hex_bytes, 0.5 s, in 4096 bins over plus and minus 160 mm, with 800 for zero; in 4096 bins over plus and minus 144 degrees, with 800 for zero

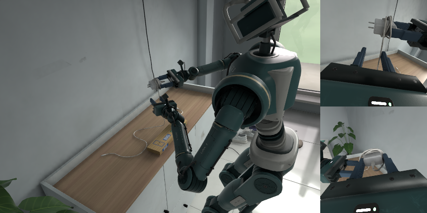R -45 500 1112, -90 0 -44, -42 -29 86, 52. L -64 566 1048, -44 -2 90, 90 9 44, 44. Base. Camera 809, -4 50 86, 100 8 0

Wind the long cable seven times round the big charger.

8008008008008008009BE91877E6E27A786452D9AA800800800
